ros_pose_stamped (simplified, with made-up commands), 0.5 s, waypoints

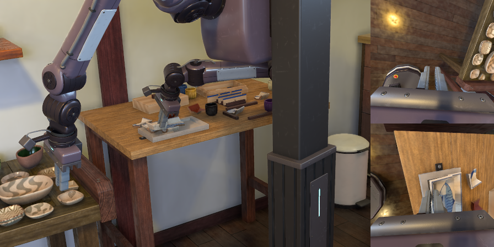R 508 -15 64, 42 0 -91, 88 -25 41, 5. L 187 562 132, 26 0 -97, 96 -11 26, 11. Base. Camera -893 1094 653, 71 -62 -32, -67 -74 -6
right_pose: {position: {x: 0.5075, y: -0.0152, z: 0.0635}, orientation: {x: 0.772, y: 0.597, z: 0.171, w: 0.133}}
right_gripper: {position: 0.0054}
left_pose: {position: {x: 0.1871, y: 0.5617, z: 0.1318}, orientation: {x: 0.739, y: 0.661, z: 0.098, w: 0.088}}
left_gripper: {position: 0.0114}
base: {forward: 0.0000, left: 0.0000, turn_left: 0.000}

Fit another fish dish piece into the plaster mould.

right_pose: {position: {x: 0.5081, y: -0.0139, z: 0.0531}, orientation: {x: 0.771, y: 0.596, z: 0.173, w: 0.141}}
right_gripper: {position: 0.0001}
left_pose: {position: {x: 0.1871, y: 0.5616, z: 0.1318}, orientation: {x: 0.739, y: 0.661, z: 0.098, w: 0.088}}
